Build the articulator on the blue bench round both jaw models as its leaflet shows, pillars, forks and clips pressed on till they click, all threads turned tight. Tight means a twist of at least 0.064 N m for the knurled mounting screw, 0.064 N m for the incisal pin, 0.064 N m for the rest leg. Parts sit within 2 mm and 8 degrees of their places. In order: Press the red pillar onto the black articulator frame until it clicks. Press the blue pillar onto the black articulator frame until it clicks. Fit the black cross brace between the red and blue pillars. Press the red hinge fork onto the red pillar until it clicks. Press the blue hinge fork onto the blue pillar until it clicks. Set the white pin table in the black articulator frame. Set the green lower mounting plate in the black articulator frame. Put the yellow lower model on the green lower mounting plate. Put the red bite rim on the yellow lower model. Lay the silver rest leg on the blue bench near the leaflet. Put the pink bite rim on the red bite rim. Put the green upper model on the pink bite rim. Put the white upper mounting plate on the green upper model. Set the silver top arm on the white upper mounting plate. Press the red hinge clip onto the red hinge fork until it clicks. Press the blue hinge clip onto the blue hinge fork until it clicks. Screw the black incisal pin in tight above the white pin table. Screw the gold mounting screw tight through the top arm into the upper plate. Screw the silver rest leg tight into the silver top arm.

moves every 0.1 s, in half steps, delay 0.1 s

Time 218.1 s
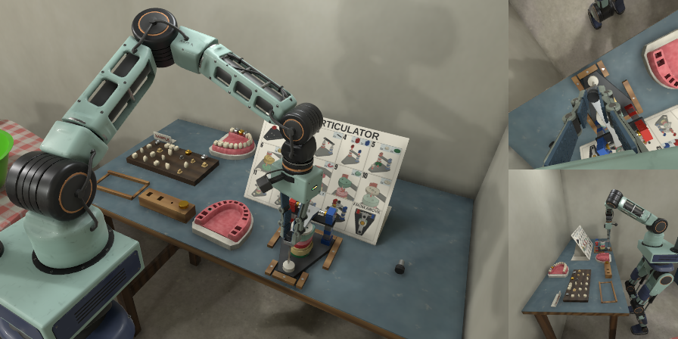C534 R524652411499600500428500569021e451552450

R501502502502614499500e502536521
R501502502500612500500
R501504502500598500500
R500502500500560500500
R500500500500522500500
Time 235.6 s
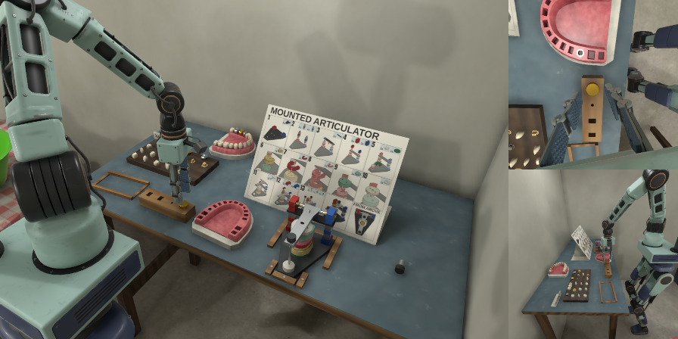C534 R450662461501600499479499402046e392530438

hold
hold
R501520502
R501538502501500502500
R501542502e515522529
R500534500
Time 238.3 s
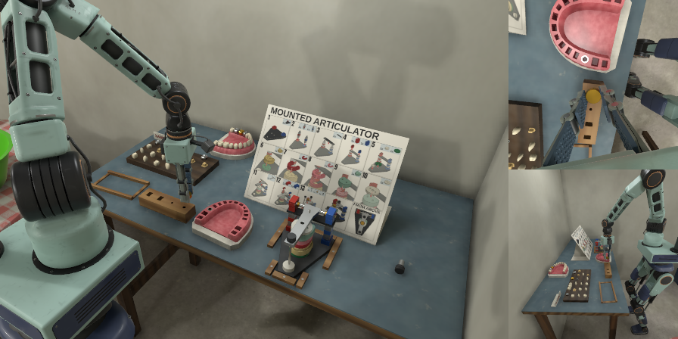C534 R455660459500600500494500400026e398528437

R573482469499432498500
R575482468499430498500
R576484465499430498500
R577484467499430498500
R576482465499430498500e559494484
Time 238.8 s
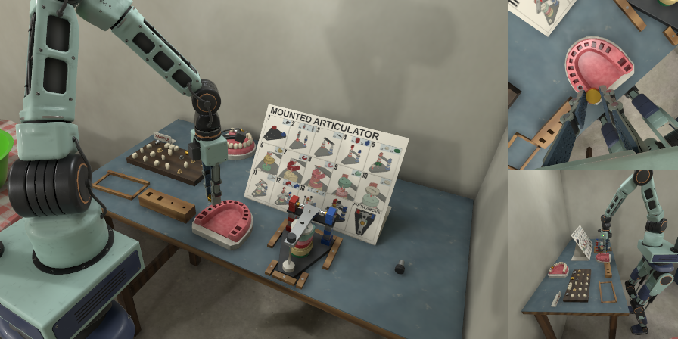C534 R476655451501600500555500417026e416523433

R574482466500430500500e555496482
R574484466500428500500e557498480
R574484466499428498500
R575484468501430497500
R572484467500432500500
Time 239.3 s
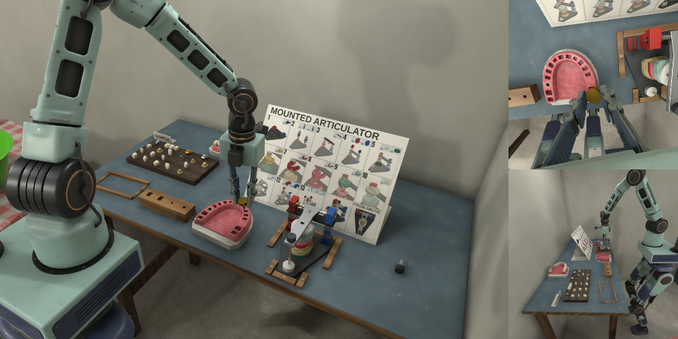C534 R497651442501600501595500470026e432522427

R572486467500432500500
R575486468501430497500
R574488466501430497500e552512484
R571490466500432500500e553516485
R571492469500434500500e554518483
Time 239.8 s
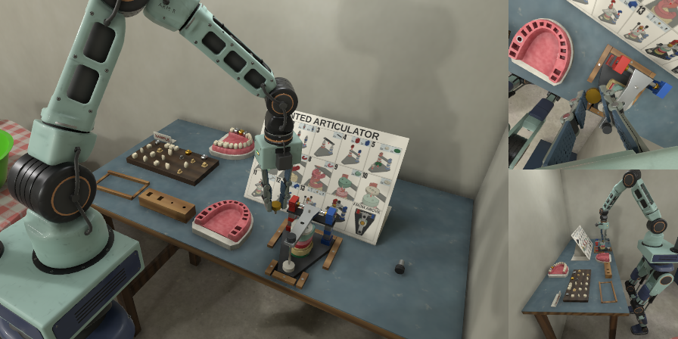C534 R517647432500600502594499535026e447524421

R560494474499444498500
R542496481499460498500
R523498491499478498500
hold
hold
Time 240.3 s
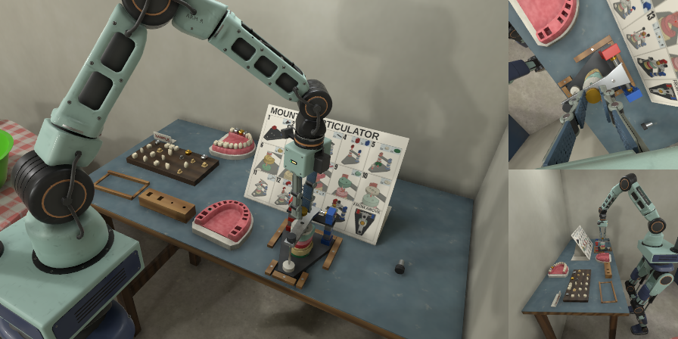C534 R531645427499600501570499572026e458528418

hold
hold
R502500499501500502500
R503502498
R505506497
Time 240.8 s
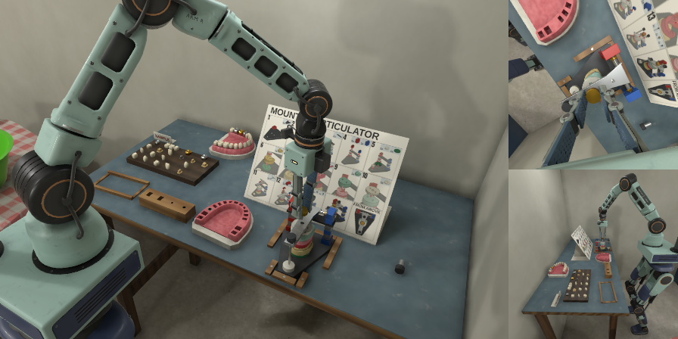C534 R531645427499600502569499572026e458528418

R503508498500498500500
R502506499
R499508498
R499510498
R500510500
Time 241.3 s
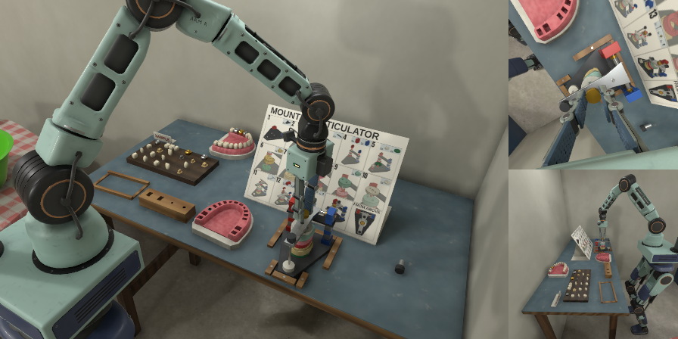C534 R532647426499600502569499573026e460529418

R501510502
R500510500
R500510500
R500510500
R498510501
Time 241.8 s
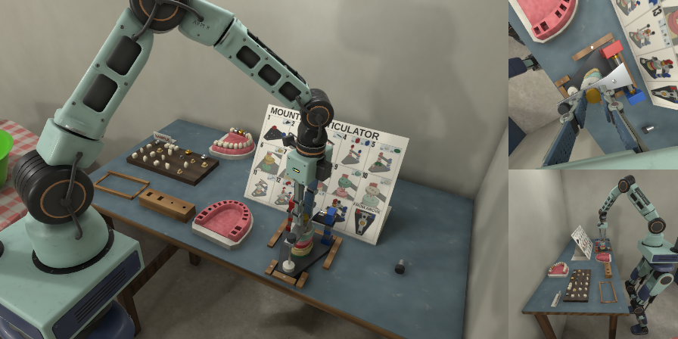C534 R532650426499600502569499573026e461530418

hold
R500506500
hold
hold
R498506501500550500500
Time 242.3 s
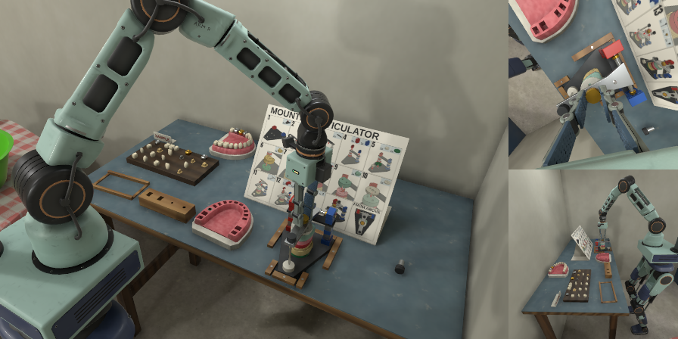C534 R532651426499600502569499573026e461530418

R498506501500600500500e488512535
R498506501500616500500
R498504501500618500500
R498504501500618500500
R497502499500618500500e483522543
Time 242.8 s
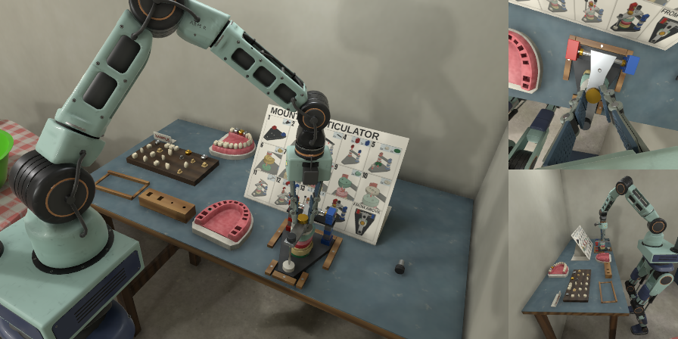C534 R532651426501600502599500489026e458532425

R496502501500618500500
R497500502500620500500
R498500501500616500500e486528543
R500500500500616500500
R498500501499616498500
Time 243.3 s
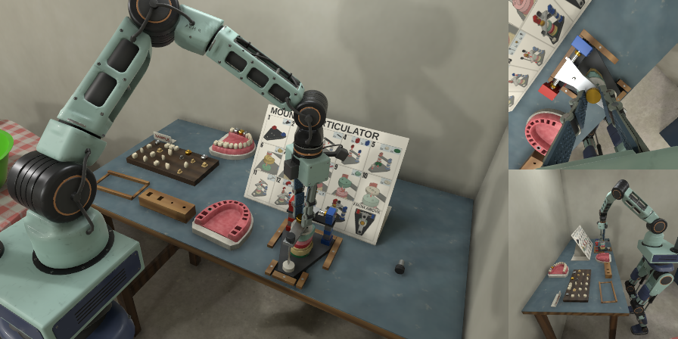C534 R532651426502600501534500406026e454539436

R498500501499614498500e489534541
R498500501500618500500
R498500501500616500500e493540536
R498500501500616500500
R498500501500614500500
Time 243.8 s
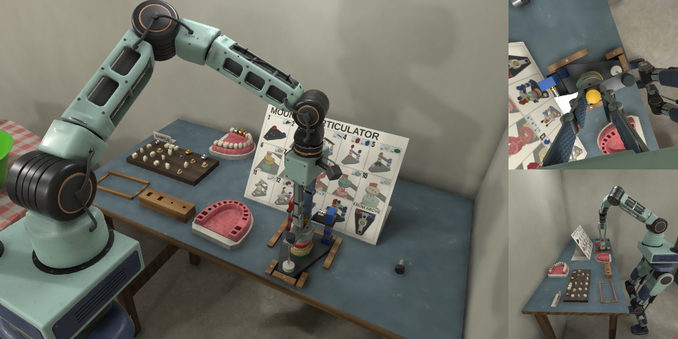C534 R532651426501600499431500428026e452548446

R498500501500616500500e498540528
R498500501500616500500
R498500501500618500500
R498500501500618500500e501536519
R498500501500616500500
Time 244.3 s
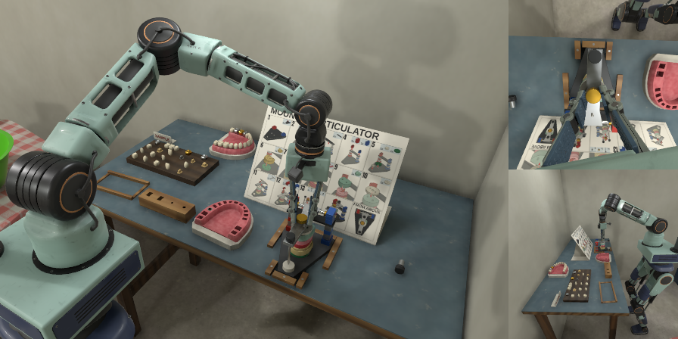C534 R532651426499600499402499520026e452557453

R498500501499616498500
R500500500499616498500e500532514
R500500500500614500500
R500500500500606500500e501528512
R500500500499594498500
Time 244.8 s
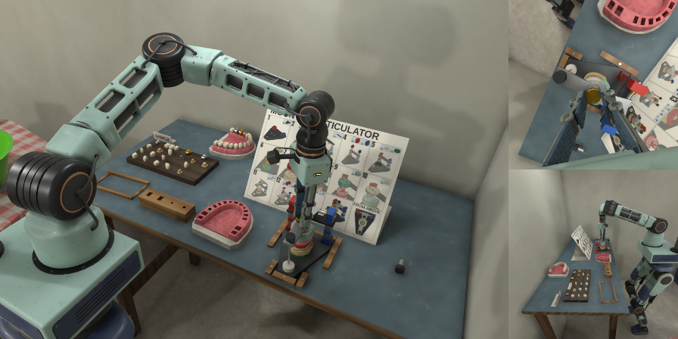C534 R532651426498600501483499599026e452566457

R500500500499556498500
hold
R500500500498502501500
hold
hold
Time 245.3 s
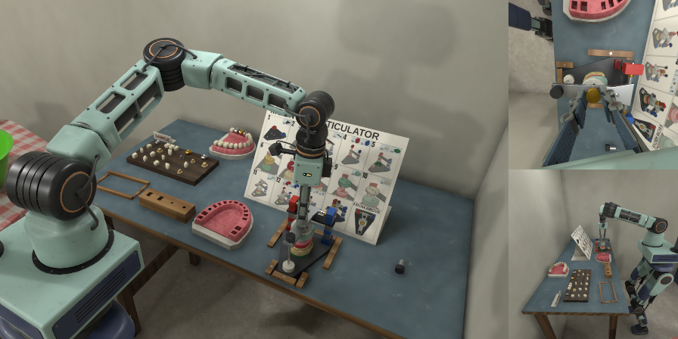C534 R532651426498600501517499598026e452569458

R500500500500500500512
hold
hold
hold
R500500500500492500500
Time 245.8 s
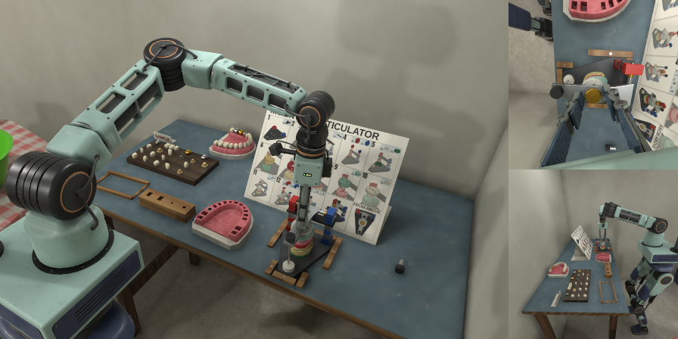C534 R532651426498600501518499598039e452569458

R500500500500454500500e496490498
R500498500500412500500
R500498500500392500500e497478492
R500498500500390500500
R498500501500392500500e498474489
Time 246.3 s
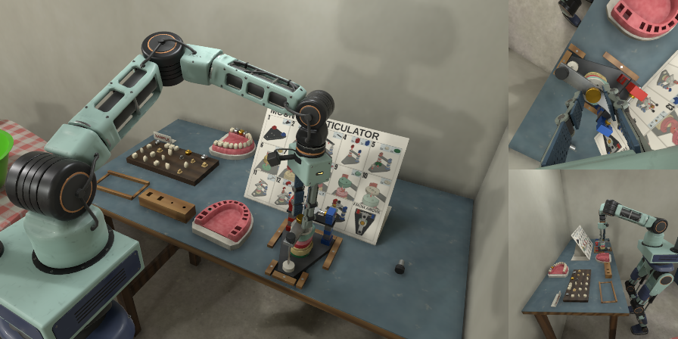C534 R532651426498600500453499588039e452565457

R500500500500390500500
R501500502500390500500e500470486
R501498502500390500500
R500498500500388500500e502470482
R501500497501390502500
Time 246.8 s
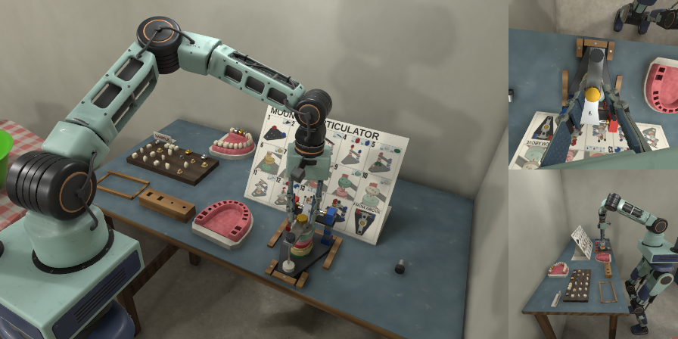C534 R532651427499600499400499503039e452557453

R502500499498390501500
R500500500500392500500e501470480
R498500501500390500500
R500500500498392501500
R502498499498388501500e507470471
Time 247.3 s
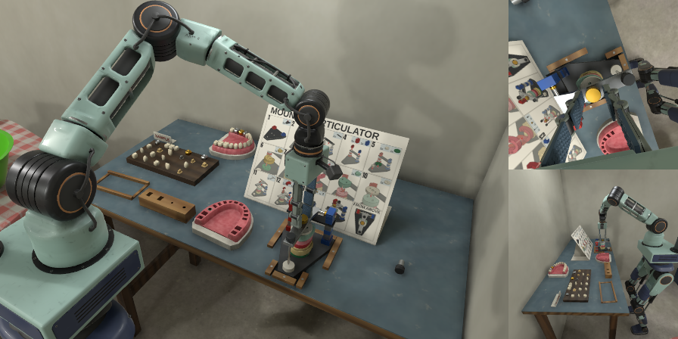C534 R531651426500600499448499415039e452548447

R502500499500390500500
R500500500500390500500
R500500500498390501500e507474468
R500500500498390501500
R500500500499390503500e511476466
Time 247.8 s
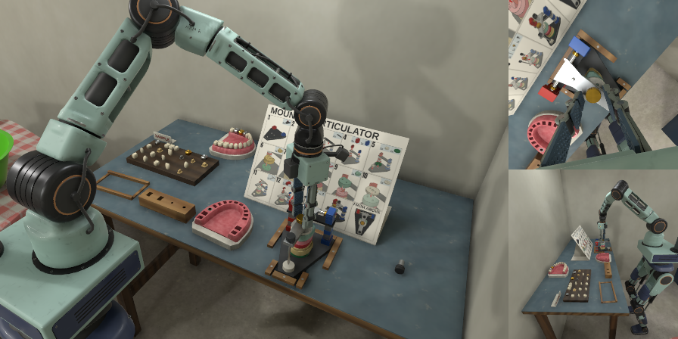C534 R532651426501600499549499413039e454540438

R500498500501390502500
R501500502500400500500
R500500500500438500500
R500500500500478500500
hold
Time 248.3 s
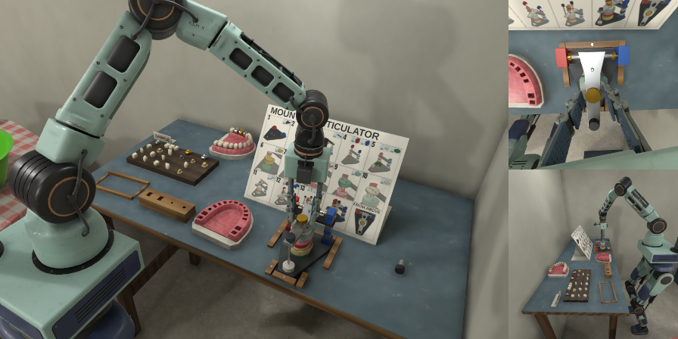C534 R532651426501600501596499474039e457534429

hold
R500500500500502500485
hold
hold
hold
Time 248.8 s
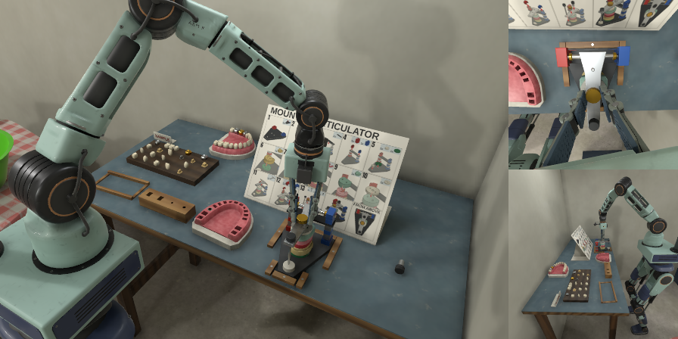C534 R532651426501600501597499475027e457534428

R500500500500508500500e497506509
R500500500500548500496e491512523
R500500500500592500500
R500500500500612500500
R500500500500616500500e487528541
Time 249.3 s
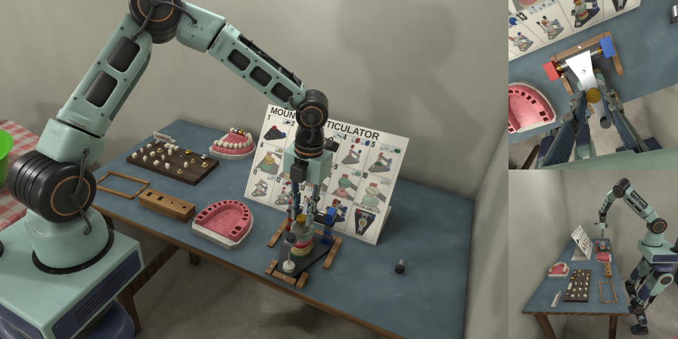C534 R532651426501600500574500433027e456536433

R498500501499616498500
R498500501499614498500
R499500498502614499500e490532536
R500500500502618499500
R498500501500618500500
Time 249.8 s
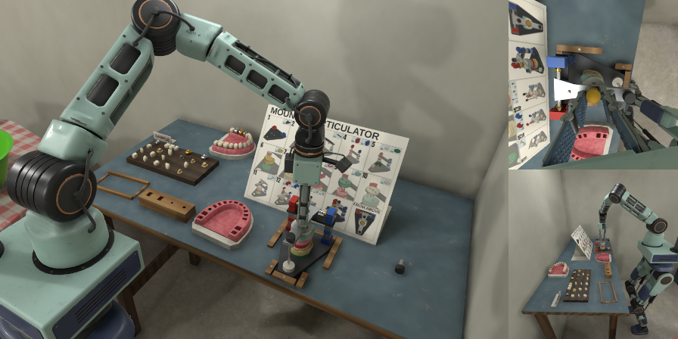C534 R532651426500600500473500404027e453544443

R498500501500616500500e494536531
R498500501500618500500
R498500501500616500500
R498500501500616500500e497536524
R498500501499616498500
